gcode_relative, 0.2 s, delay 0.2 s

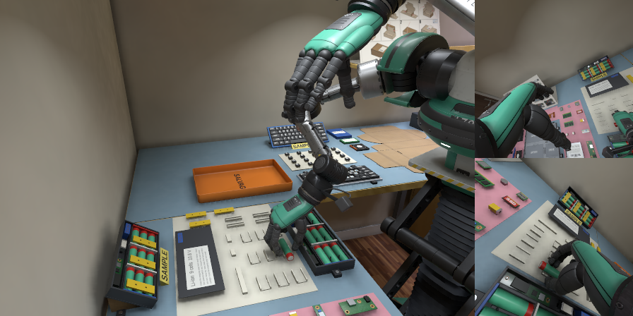R 479 -133 19, -1 -1 -100, 97 -24 -1, 26, tips 15 26 125, 24 67 125, 7 67 125, -10 40 66, -21 39 60. L 519 -9 408, 0 0 -100, -100 0 0, 96, tips 15 12 123, 21 -106 124, 4 -106 125, -13 -107 122, -28 -104 102. Base. Camera 833 347 531, -39 -82 -41, -90 44 -3

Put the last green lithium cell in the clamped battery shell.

T1 G91 G1 X0.0 Y0.1 Z-0.6 A0.0 B0.0 C0.0 S15.8
T1 M100 (thumb) 0.0 2.0 0.0
T1 M100 (index) 0.0 -2.0 0.0
T1 M100 (middle) 0.0 -2.0 0.0
